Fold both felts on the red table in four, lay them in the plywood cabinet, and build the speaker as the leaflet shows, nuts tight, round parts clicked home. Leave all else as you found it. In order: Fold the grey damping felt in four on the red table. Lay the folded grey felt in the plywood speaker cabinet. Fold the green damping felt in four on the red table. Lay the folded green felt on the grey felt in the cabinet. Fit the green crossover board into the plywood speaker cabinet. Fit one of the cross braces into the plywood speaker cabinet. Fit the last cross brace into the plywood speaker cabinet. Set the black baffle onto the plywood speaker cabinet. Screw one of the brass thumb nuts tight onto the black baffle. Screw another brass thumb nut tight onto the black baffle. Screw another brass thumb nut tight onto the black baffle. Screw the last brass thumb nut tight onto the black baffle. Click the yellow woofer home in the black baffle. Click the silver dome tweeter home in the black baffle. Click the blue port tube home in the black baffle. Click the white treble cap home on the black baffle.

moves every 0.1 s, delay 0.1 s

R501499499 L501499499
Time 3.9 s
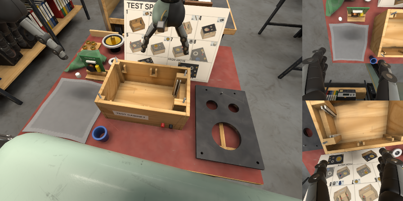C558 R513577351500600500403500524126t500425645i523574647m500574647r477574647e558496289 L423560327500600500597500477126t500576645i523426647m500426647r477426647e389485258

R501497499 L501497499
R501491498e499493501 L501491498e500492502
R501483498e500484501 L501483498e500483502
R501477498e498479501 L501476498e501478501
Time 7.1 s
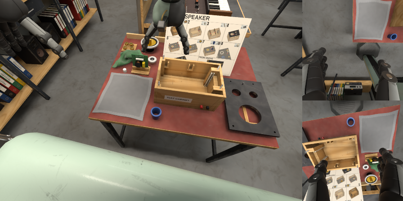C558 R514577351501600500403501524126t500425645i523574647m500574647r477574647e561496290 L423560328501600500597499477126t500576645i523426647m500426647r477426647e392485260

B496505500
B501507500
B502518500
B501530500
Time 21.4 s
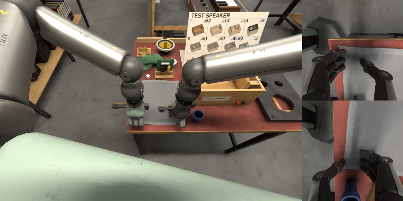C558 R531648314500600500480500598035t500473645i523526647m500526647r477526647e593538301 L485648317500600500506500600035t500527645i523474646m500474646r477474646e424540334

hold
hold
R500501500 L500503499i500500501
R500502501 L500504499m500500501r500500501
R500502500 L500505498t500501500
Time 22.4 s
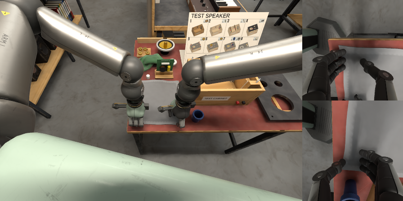C558 R531649315500600500480500598034t500473645i523525646m500525646r477525646e593539301 L485648317500600500506500600035t500528645i523475647m500475647r477475647e425540334

Rt500501500i500499500m500499500r500499500 Lt500499500i500501500m500501500r500501500
Rt500504500i500496500m500496500r500496500 L500504499t500496500i500505500m500505500r500505500
L500502499
Rt500504500i500496500m500496500r500496500 Lt500496500r500505500
Rt500504500i500496500m500496500r500496500 Lt500496500i500505500m500505500r500505500
Rt500504500i500496500m500496500 Lt500496500r500505500
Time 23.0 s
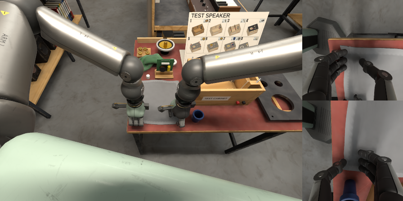C558 R531649315500600500480500598028t500476645i523522646m500522646r477522646e593539301 L485648317500600500506500600029t500525645i523479646m500479646r477479646e424540334

R500502498t500504500i500496500m500496500r500496500 Lt500496500i500504500m500504500r500505500
Rt500504500i500496500m500496500 Lt500496500i500504500m500504500r500505500
Rt500504500i500496500m500496500r500496500 Lt500496500i500504500m500504500r500505500
Rt500504500i500496500m500496500 Lt500496500i500504500m500504500r500505500
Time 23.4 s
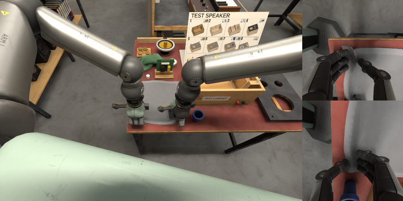C558 R531649315500600500480500598020t500480645i523518646m500518646r477518646e593539301 L485648317500600500506500600021t500522645i523483646m500483646r477484646e424540334

Rt500504501i500496501m500496501r500497501 Lt500496500i500504500m500504500r500505500
Rt500504501i500496501m500496501r500497501 Lt500496500i500504500m500504500r500505500
Rt500505500i500495500m500496500r500496500 Lt500496500i500504500m500504500r500505500
Rt500506500i500494500m500494500r500495500 Lt500496500i500504500m500504500r500505500
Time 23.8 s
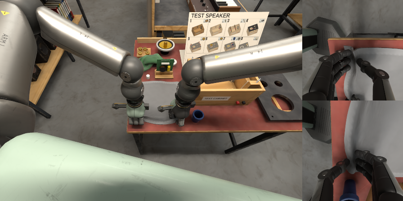C558 R531649315500600500480500598012t500484645i523514647m500514647r477515647e593539301 L485648317500600500506500600013t500518645i523488646m500488646r477490646e424540334

Rt500506500i500494500m500494500r500495500 Lt500496500i500504500m500504500r500505500
R501502498t500506500i500494500r500495500 Lt500495500i500504500m500504500r500505500
Rt500506499i500494499m500493499r500495500 Lt500499500i500504501m500505500r500506500
Rt500502499i500493499m500498499r500495500 Lt500501500i500504501m500505500r500506500
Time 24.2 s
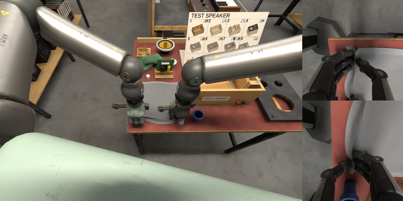C558 R531649315500600500480500598004t500489646i523509647m500511648r477510647e593539301 L485648317500600500506500600008t500516645i523492646m500491647r477494647e424540334

Ri500493499r500495500 Li500505500m500506499
Ri500493499r500494500 Li500506500m500507499
Rr500494499 Lt500499500
Rt500505499i500497499m500497499r500498499 Lt500498499i500501499m500502499
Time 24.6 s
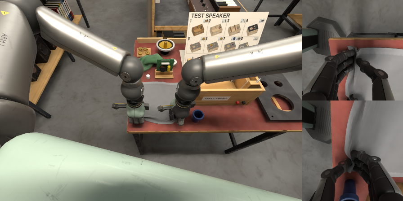C558 R531649315500600500480500598004t500488646i523505648m500511647r477506647e593539301 L485648317500600500506500600006t500518645i523497647m500494647r477497648e424540334

Rt500508497i500496498m500495498r500497498 Lt500494498i500502498m500503498r500505498
Rt500511496i500494497m500493498r500496498 Lt500491497i500503498m500505497r500507497
Rr500495498 Lt500491497
hold
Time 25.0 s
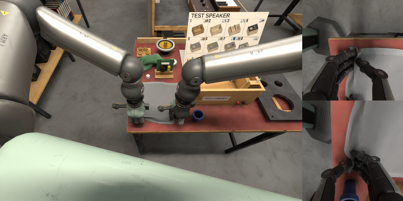C558 R531649315500600500480500598003t500489646i523504647m500510647r477505647e593539301 L485648317500600500506500600003t500516644i523499646m500495646r477499647e424540334

Li500503499
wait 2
R502499498t500515493i500491496m500491496r500493497 L499499500t500487495i500505498m500507497r500508496
R502494500t500522488i500488494m500487494r500489495e499493499 L499495501t500481491i500508496m500511495r500511494
R501488502t500522488i500488494m500486494 L499489503t500480491
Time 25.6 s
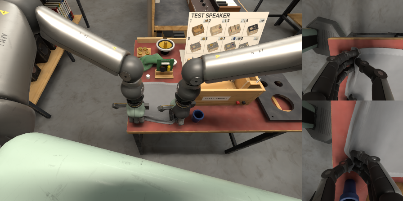C558 R531648315500600500480500598003t500490646i523503647m500511647r477503647e593539301 L485647317500600500506500600002t500514644i523502645m500495646r477501646e424539334

R501483504 L499484504i500505497m500512495
R501483505r500491495 L499484505r500508496
R501484507 L499485507
R502486508500501500500 L500486509m500514494
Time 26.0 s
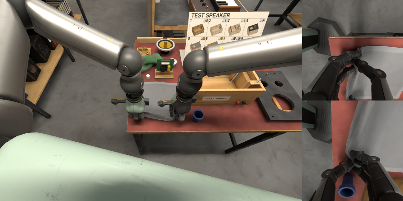C558 R531642317500600500480500598003t500491645i523502646m500511647r477502646e593534300 L485641319500600500506500600001t500512644i523507642m500494647r477503645e423536333

R502487509 L500486510
R502487511500502499500 L500487511
R501486512500502499500 L499487512e496491497
R501487514500502500500 L499487514e496490497
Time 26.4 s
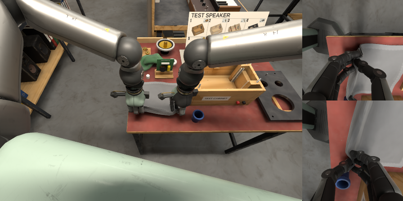C558 R531636322500600500483500598003t500491645i523502646m500511647r477502646e593531299 L485636324500600500506500600001t500512644i523507642m500494647r477503645e421532331

R501488515500502500500 L499488515e498491497
R502490515500502500500 L500489516
R502491516500502500500 L500490516
R501492516500502500500 L500492516
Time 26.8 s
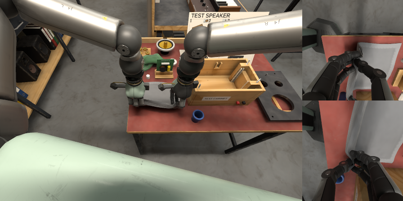C558 R531632329500600500486500599003t500491645i523502646m500511647r477502646e592528299 L485631331500600500506500600001t500512644i523507642m500494647r477503645e420528330

R501494516501502499500 L500494516
R501496516501502499500 L500496515
R501498516500502500500e491499503 L500498515
R501501516500503500500 L500500516
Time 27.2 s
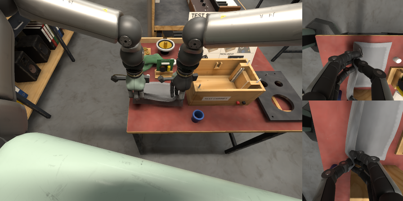C558 R531630336500600500489500599003t500491645i523502646m500511647r477502646e589528300 L486629338500600500506500600001t500512644i523507642m500494647r477503645e419528329

R502502516500503500500 L500502516
R502503516500502500500 L500504517
R501505517500502500500 L500505517
R501506517501503500500 L500505516
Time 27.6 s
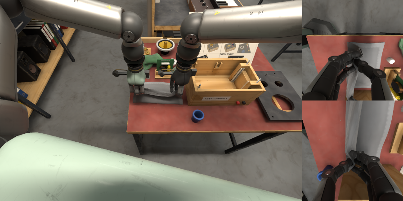C558 R532631344500600500493500600003t500491645i523502646m500511647r477502646e585528301 L486631346500600500506500600001t500512644i523507642m500494647r477503645e420528330

R501506516501503500500 L500506515
R501506514500502500500 L500506514
R501507514500502500500 L500507514
R501509513501502500500 L500508513
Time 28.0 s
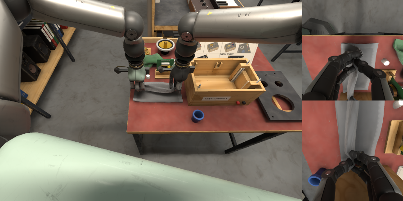C558 R532634351500600499496500600003t500491645i523501646m500511647r477502646e581532303 L486633353500600500506500600001t500512644i523507642m500494647r477503645e422531331

R501510512501502500500 L500510512e509504503
R501512510500502500500 L500512510
R501513509500502500500 L500513509
R501512507e489508504 L500511507
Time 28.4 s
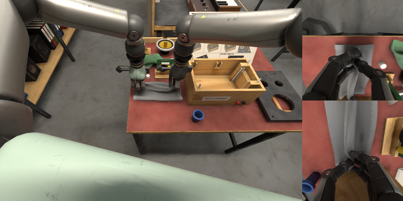C558 R532639357500600500500500600003t500491645i523501646m500511647r477502646e578536305 L486638358500600500506500600001t500512644i523507642m500494647r477503645e425532332

R501509504500501499500 L500508505
L500504502
R501500499
R501499499501500500500
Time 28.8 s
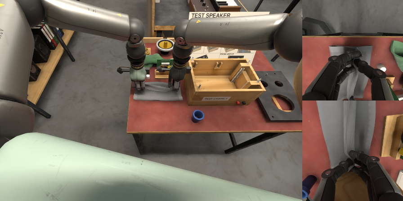C558 R532642359500600499501501600003t500491645i523501646m500511647r477502646e575538306 L486642360500600500506500600001t500512644i523507642m500494647r477503645e426535333

hold
hold
R500496496 L500496496
R500492493 L499492492
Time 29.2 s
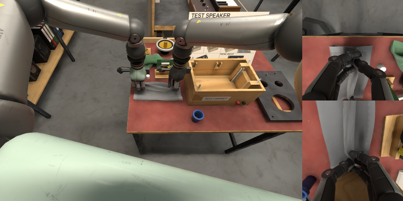C558 R532642359500600500501500600003t500491645i523501646m500511647r477502646e575538306 L486642360500600500506500600001t500512644i523507642m500494647r477503645e426535333

R501488490 L499488489
R501486488 L500486486
R501487486 L500486484
R501488485 L500487484
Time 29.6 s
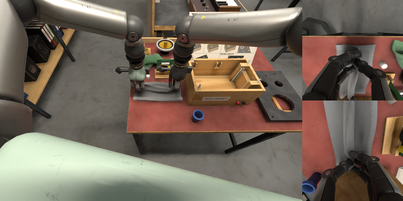C558 R531637355500600500501500600003t500491645i523501646m500511647r477502646e578535305 L485637355500600500506500600001t500512644i523508642m500494647r477504645e424533332

R501490486 L500489484
R500491485 L499491483
R500493484 L499493482
R500495483 L499495481
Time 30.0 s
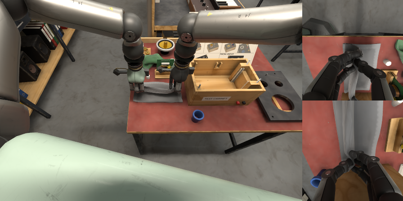C558 R531633349500600500501500600003t500491645i523501646m500511647r477502646e582532303 L485633349500600500506500600001t500512644i523508642m500494647r477504645e421530330

R500497480e506496497 L499497479
R500497478e508496496 L500497478
R501498481e507498497 L500497481
R501499486 L500498485
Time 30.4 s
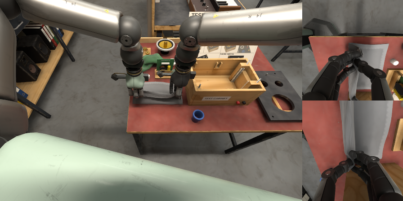C558 R531632341500600501501499600003t500491645i523501646m500511647r477502646e586530301 L485631340500600500506500600001t500512644i523508642m500494647r477504645e419529330

R501500496 L500500495
R501502505 L500503505
R501505512 L500505514
R500507517 L499507519
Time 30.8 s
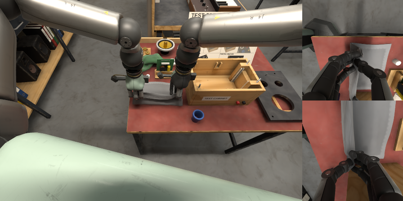C558 R531632341500600500501500600003t500491645i523501646m500511647r477502646e587530301 L485632340500600500506500600001t500512644i523508642m500494647r477504645e419529330

R501507519 L499508520e508504503
R501507518 L500508519e508503503
R501508515 L500508516
R501510514 L500509514
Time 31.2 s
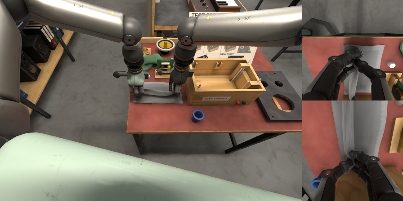C558 R531636349500600500501500600003t500491645i523501646m500511647r477502646e582533303 L485636348500600500506500600001t500512644i523508642m500494647r477504645e421531331

R501511513 L499511513
R501512513 L499512513
R501513512 L499513512
R501513511 L499513511
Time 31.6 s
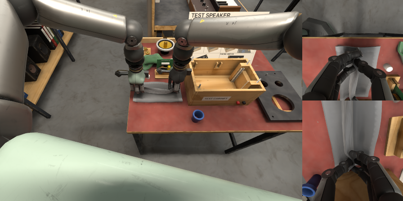C558 R531641355500600500501500600003t500491645i523501646m500511647r477502646e578537305 L485641354500600500506500600001t500512644i523508642m500494647r477504645e423534332

R501511508 L500510509
R501508505 L499508505
R501504503 L499504502
hold
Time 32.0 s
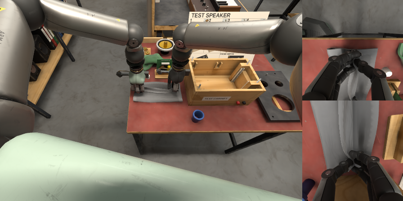C558 R531646358500600500501500600003t500491645i523501646m500511647r477502646e575541306 L484645358500600500506500600001t500512644i523508642m500494647r477504645e425537333

hold
Rr500492496
R501501499t500514493i500497498m500491496r500498498 L500501500t500488494i500495502m500508496r500500498
Rt500501497i500508500m500500498r500508500 Lt500499499i500483504m500497499r500488501
R501502499t500491500i500516501m500506499r500515501 L500501501t500506501i500476505m500490500r500480502
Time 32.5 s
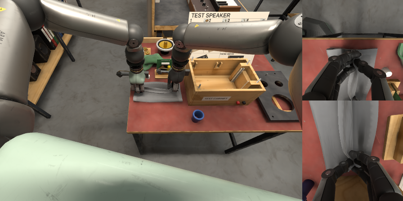C558 R531646359500600500501500600003t500491645i523501646m500511647r477502646e574541307 L485645358500600500506500600001t500512644i523507642m500493647r477503645e425537333

R501501500t500489501i500516501m500506500r500515501 L500501501t500508501i500480503m500489500r500480502
R501501500t500488501i500513501m500506500 L500501501t500509501m500490500r500485501
R500500500t500494500i500505500m500503500r500504500 L500500501t500505501i500492501m500492500r500489501
R500500500t500498500i500501500m500501500 L501500501t500502501
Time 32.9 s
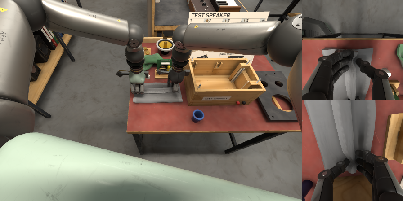C558 R531647359501600500501500600017t500482645i523517647m500517647r477517647e574542307 L484646359500600500506500600017t500518644i523485646m500483646r477484646e425538333

R500500501i500499500 L501500501i500496501
R501500501t500501500 L501500502t500499500
R501499501 L501500503m500500501
R501499501 L500500503m500501501r500499500
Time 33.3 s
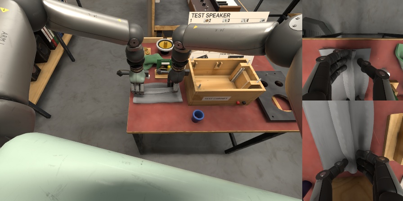C558 R531647360501600500501500600021t500480645i523518647m500518647r477518647e573542307 L485646360500600500506500600024t500520645i523481647m500478646r477478647e426538333

R501499501504500500500e503496499 L500500503503500500500m500503500r500501500
R500499502508500500500 L501500503507500500500r500502500
R500497502510500500500 L501499504508500500500i500501500m500504500r500503500
R500497503511500500500 L501499505508500500500m500504500r500503500
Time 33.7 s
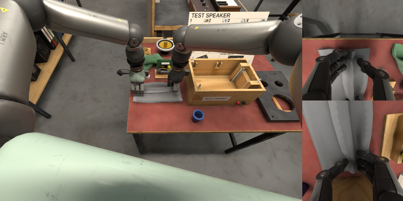C558 R532647361501600506501494600020t500480645i523518647m500518647r477518647e575541306 L485646362500600504506496600023t500520645i523480647m500479647r477478647e425538333

R501498504511500499500 L501500505509500499500m500504500r500503500
R501498504511500499500e511504498 L501499506509500499500i500501499
R501498504511500500500e513509498 L500499506509500499500m500503500r500502501
R501498504510500500500e513513498 L501499507509500500500i500501500
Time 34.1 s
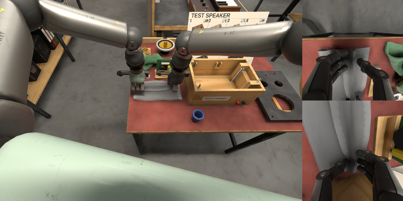C558 R532646363502598522501478598020t500480645i523518647m500518647r477518647e580541305 L485646364501599516506484599020t500520645i523481647m500482647r477482646e424537333

R501499505510500500500e512514498 L501499507508500500500m500502499r500501500
R501499506510500499500e508509498 L501499508508500499500
R501499506510500499500 L501499508508500499500
R500498505510500499500 L501499508508500500500i500499501m500499500r500499500
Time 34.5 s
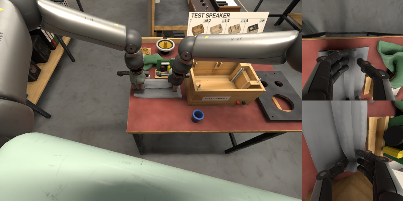C558 R532646366502593536500464593020t500480645i523518647m500518647r477518647e585545304 L485645368502596527506473596018t500520645i523483646m500484646r477484646e423537333

R500498504510500500500 L501498508507500500500e505498501
R501497503509500500500 L501498507507500499500r500498501
R501495502507500500500 L501496506506500499500m500499501
R500494501505500500500 L500495504505500500500i500499500m500499501
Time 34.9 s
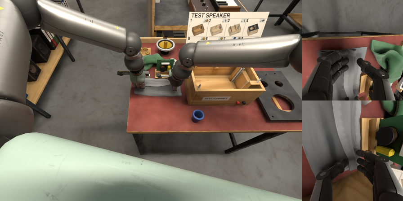C558 R532645369503587549500451587020t500480645i523518647m500518647r477518647e588545303 L485644372502593536506463593018t500520645i523482647m500483646r477483647e423537333

R500494501503500500500 L500494503504500500500r500499500
R501494500502500500500e503504500 L501494502503500500500m500499500
Re503506500
hold
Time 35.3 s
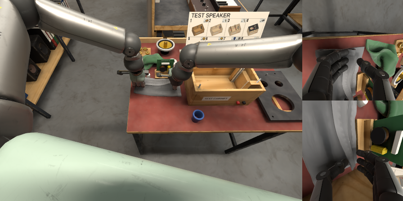C558 R532643370503584554500446584020t500480645i523518647m500518647r477518647e589545303 L485643373503591541506458591020t500520645i523482647m500482647r477482647e423536332

Lr500501500
hold
Rt500498500i500502500m500501500r500502500 Lt500501500i500499500m500499500r500499500
R500498497498500500500t500495500i500505500m500505500r500505500 L500498497499500500500t500505500i500495500m500495500r500495500
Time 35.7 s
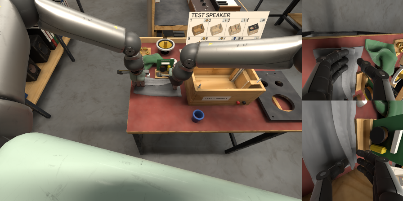C558 R532642370503584554500446584020t500480645i523518647m500518647r477518647e589546303 L485642373502591542506458591020t500520645i523482647m500482647r477482647e423535332

R500496495496500500500t500493500i500507500m500507500r500507500 L501497496497500500500t500507500i500493500m500493500r500493500
R500494493493501501500 L502496494494500500500
R501495492490501501500 L502495493492500501500
R501495491489500501500 L502495493492500501500
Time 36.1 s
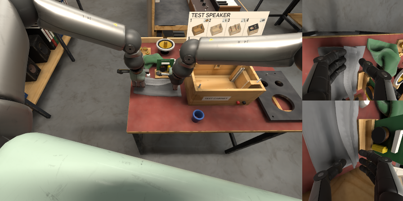C558 R532641368503588547501453588032t500474645i523525647m500524647r477525647e589545303 L486641371502593536506464593032t500526645i523475647m500475647r477476647e423535332

R500496491489500501500 L503497492492500501500
R500497491489501500500 L502498491492500501500
R500498490489501500500 L502498491492500501500
R500498490490500501500 L502498491492500500500
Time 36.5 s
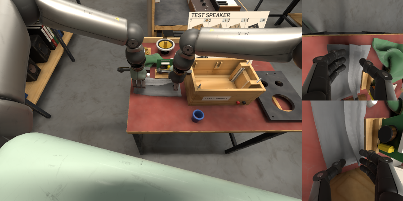C558 R532640364502595532502468595034t500473645i523525647m500525647r477525647e587543303 L486640368501597524506476597034t500527645i523475647m500475647r477475647e424534332

R500499490490500501500 L502499491492500500500
R500500489490500501500e491499503 L502500490492500501500
R500502489490500501500 L503501489492500501500
R501505488490500500500 L503503488493499500500
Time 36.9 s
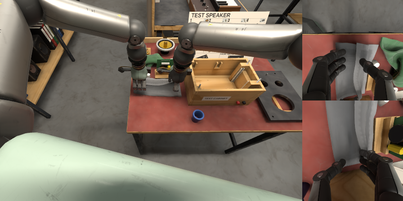C558 R532640359501599517502483599034t500473645i523525647m500525647r477525647e585543304 L487640364500599512507488599034t500527645i523475647m500475647r477475647e426534333

R500508488490500500500 L503506488493500500500
R500508491491500500500 L502507490493500501500
R500507494493500501500 L501507493494500501500
R501507496496500501500 L501506497
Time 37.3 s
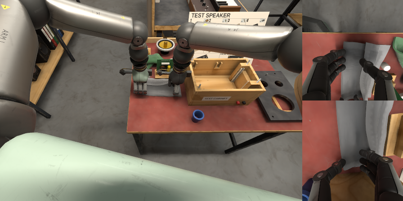C558 R532644355501600503502497600034t500473645i523525647m500525647r477525647e582545305 L488643359500600501506499600034t500527645i523475647m500475647r477475647e428536333

R501507498498500500500 L500506499
R500507498 L500506498
R500506499 L500506498
R501505499 L501504499
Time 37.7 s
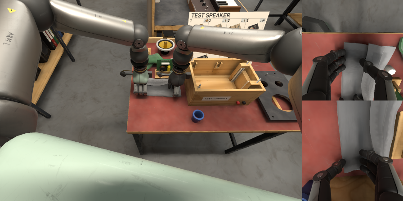C558 R532647354500600500502500600034t500473645i523525647m500525647r477525647e580548306 L488646359500600500506500600034t500527645i523475647m500475647r477475647e429538334

R501504499 L501503499
hold
L500502499
hold
hold
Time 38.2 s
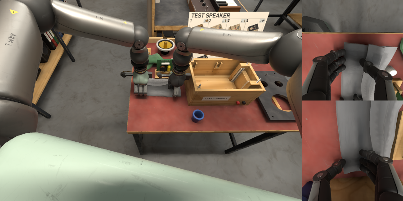C558 R532648355500600500502500600034t500473645i523525646m500525647r477525646e580549306 L488647360500600500506500600034t500526645i523475647m500475647r477475646e429539335

Lt500501500
Lr500499499
hold
Rt500503500i500497500m500497500r500497500 Lt500498501i500504500m500504500r500504500
Rt500505500i500495500m500495500r500495500 Lt500496501i500506500m500506500
Rt500505500
Rt500505500i500495500m500495500r500495500 Lt500495500i500506500m500506500r500504500
Rt500505500i500495500m500495500r500495500 Lt500494500i500506500m500506500r500505500
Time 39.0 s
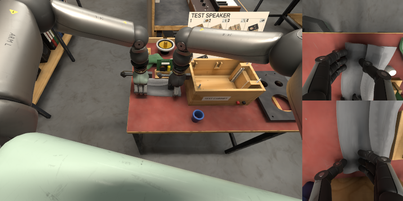C558 R532648355500600500502500600026t500477645i523521646m500521646r477521646e580549306 L488647360500600501506499600027t500524645i523480647m500480647r477478646e429539334

Rt500505500i500495500m500495500 Lt500494500i500506500m500506500
Rt500505500i500495500m500495500r500496500 Lt500494500i500506500m500506500r500505501
Rt500505500i500495500m500495500r500496500 Lt500494499i500506499m500506499r500505500
Rt500505500i500495500m500495500r500496500 Lt500494500i500506500m500506500r500505500
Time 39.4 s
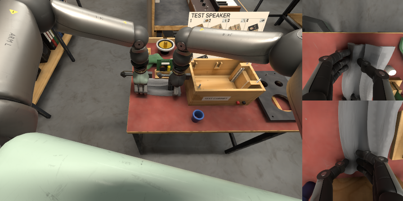C558 R532648355500600500502500600016t500482645i523516646m500516647r477517646e580549306 L489647360500600501506499600016t500520645i523486647m500486647r477484647e429539334

Rt500505500i500495500m500495500r500496500 Lt500494500i500506500m500506500r500506500
Rt500506500i500495500m500495500r500496500 Lt500499500i500505500m500506500r500505500
Rt500506499i500495500m500494499r500495500 Li500506499m500507499r500505500
Rt500507499i500494500m500493499r500495500 Li500507499m500508499r500506500
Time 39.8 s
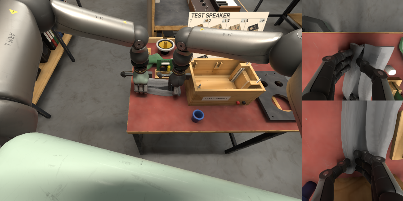C558 R532648355500600500503500600010t500485646i523512647m500513648r477513647e580549306 L489647360500600501506499600010t500518646i523492647m500490648r477489647e429539334

Rt500502499i500494500m500498499r500495500 Lm500508499r500506500
Ri500493499m500498499r500495500 Li500506499m500503498r500506499
Ri500492499r500494500 Lr500507499
Ri500492499r500494500 Lt500497499i500501499m500505498r500502499
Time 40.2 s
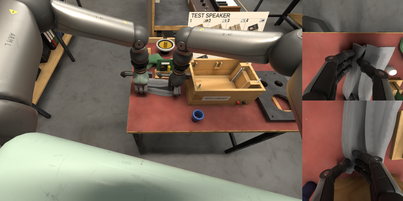C558 R532648355500600500503500600010t500485646i523508648m500513647r477509647e580548306 L489647360500600500506500600010t500519646i523497647m500492648r477494647e429539335

Ri500497498r500493499 Lt500493498i500502499m500507498r500503498
Ri500495498r500497499 Lt500490497i500504498m500509498r500504498
Rt500507497i500494497m500497499r500497498 Lt500490496m500509497r500505498
Rt500510496i500492497m500495498r500496497
Rt500511496i500491497r500495498
